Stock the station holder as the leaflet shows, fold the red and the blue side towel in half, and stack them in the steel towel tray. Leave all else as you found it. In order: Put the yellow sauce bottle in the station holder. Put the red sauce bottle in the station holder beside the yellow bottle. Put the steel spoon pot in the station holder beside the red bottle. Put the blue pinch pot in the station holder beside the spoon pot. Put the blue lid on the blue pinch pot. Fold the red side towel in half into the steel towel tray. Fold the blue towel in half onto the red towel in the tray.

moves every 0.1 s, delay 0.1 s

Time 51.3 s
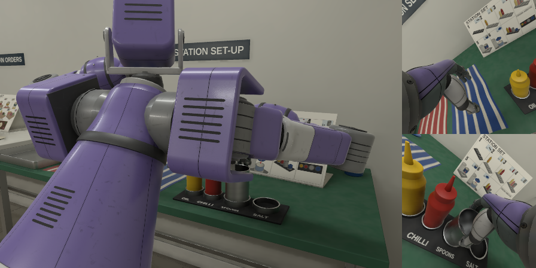C510 R525570465500600500549500587069t515504625i524588625m506588625r490543556e574534400 L462536500500600500451500413070t515496625i524412626m506411626r490460566e376506481

R500504500
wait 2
Rt500510500i499496500m500495499
R500501500t500501500i500500501m500499500
Rt500499500i500501500m500501500
Rt500498500i500501500m500501500
Rt500498500i500502499m500502500
Rt500498500i500503500m500503500
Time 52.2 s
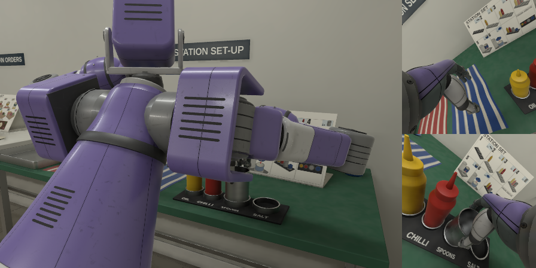C510 R525571465500600500549500587075t515501625i524591625m506591625r490543556e574534400 L462536500500600500451500413070t515496625i524412626m506411626r490460566e376506481

Ri500503500r500499502
Rt500493500i500508500m500507500r500498506
Ri500507500m500507500r500497507
Rr500498506
Rr500499504
hold
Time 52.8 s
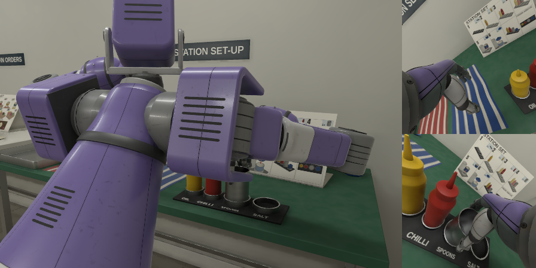C510 R525571465500600500549500587090t515494625i524600625m506599625r490540564e574534400 L462536500500600501451500413070t515496625i524412626m506411626r490460566e376506481

Rr500500502
Rm501501500
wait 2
R500495500
R500489499
R500479499e502487503
R502469500t500498500i500501500m500501500e504481503
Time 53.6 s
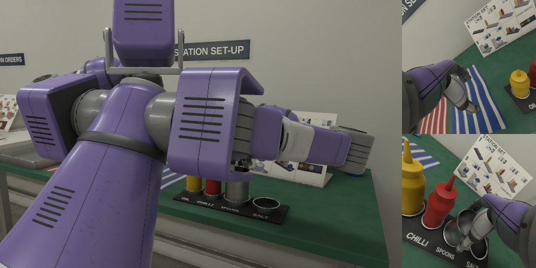C510 R525568464500600500549500587091t515494625i524600625m507600625r490540566e574532401 L462536500500600500451500413070t515496625i524412626m506411626r490460566e376506481

R515468498501498500500e509480488
R531474496501497500500
R546485493500496500500
R553495492500495501500
R556501491500495501500
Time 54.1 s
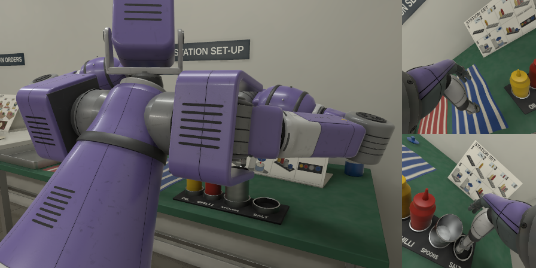C510 R539556462500600500545500589094t515492624i524601625m507601625r490540566e581525384 L462536500500600501451500413070t515496625i524412626m506411626r490460566e376506481

R557502491500494500500
R558501491500494499500
R558501492500495499500
R558501492500495500500
R557501491500495500500e498493473
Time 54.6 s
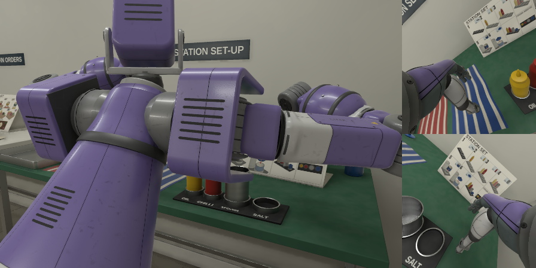C510 R568557457500600500536500593094t515492624i524601625m507601625r490540566e582523361 L462536500500600500451500413070t515496625i524412626m506411626r490460566e376506481

R556501491500494500500e498493478
R557501491501494499500e498495484
R551502492500495499500e499499491
R544501494500496500500e500499498
R532500496500497500500
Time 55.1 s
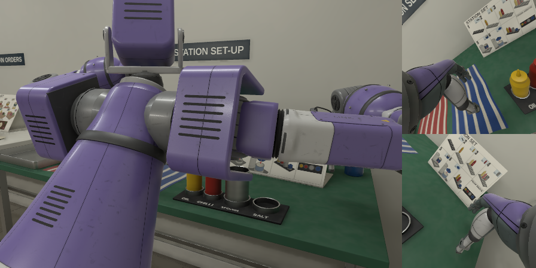C510 R596557451499600500527500596094t515492624i524601625m507601625r490540566e581521355 L462537500500600500451500413070t515496625i524412626m506411626r490460566e376506481

R521500497
R510500498500499499500
hold
hold
hold
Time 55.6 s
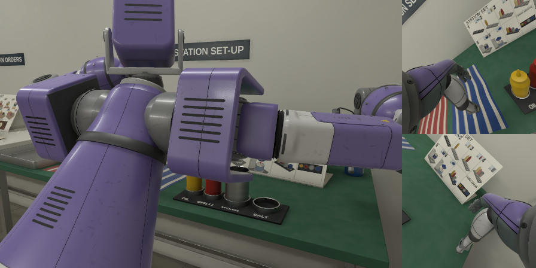C510 R603557450500600500524500597094t515492624i524601625m507601625r490540566e581521355 L462536500500600501451500413070t515496625i524412626m506411626r490460566e376506481

B502499500
B509498500
B520497500
B532496500
B544494500
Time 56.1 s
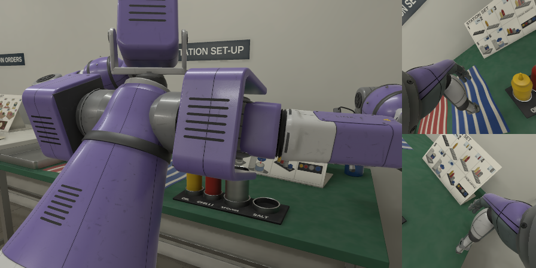C510 R608557455500600501525499597094t515492624i524601625m507601625r490540566e585521361 L466536505500600501451501413070t515496625i524412626m506411626r490460566e380506487

B554493500
B560492500
B565491500
B567490500
B569490500
